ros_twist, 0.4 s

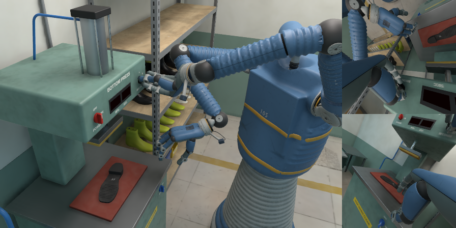R 645 -60 946, 40 -7 -91, 87 -28 41, 78, tips 26 22 198, 37 127 199, 7 127 199, -22 128 194. L 742 -132 1359, 71 -71 0, 47 48 74, 30, tips 32 -44 198, 37 -97 199, 6 -103 200, -22 -97 194. Camera 1125 954 1897, -36 -77 -52, -91 41 2

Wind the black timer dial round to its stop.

right_twist: {linear: {x: 0.000, y: 0.001, z: 0.000}, angular: {x: 0.00, y: 0.00, z: 0.00}}
right_gripper: {position: 0.078}
right_thumb: {thumb_x: 0.000, thumb_y: 0.000, thumb_z: 0.000}
right_index: {index_x: 0.000, index_y: 0.000, index_z: 0.000}
right_middle: {middle_x: 0.000, middle_y: 0.000, middle_z: 0.000}
right_ring: {ring_x: 0.000, ring_y: 0.000, ring_z: 0.000}
left_twist: {linear: {x: -0.075, y: 0.074, z: 0.001}, angular: {x: 0.00, y: 0.00, z: 0.00}}
left_gripper: {position: 0.064}
left_thumb: {thumb_x: -0.012, thumb_y: 0.037, thumb_z: 0.000}
left_index: {index_x: 0.000, index_y: -0.050, index_z: 0.002}
left_middle: {middle_x: 0.003, middle_y: -0.034, middle_z: -0.003}
left_ring: {ring_x: 0.000, ring_y: -0.055, ring_z: 0.000}
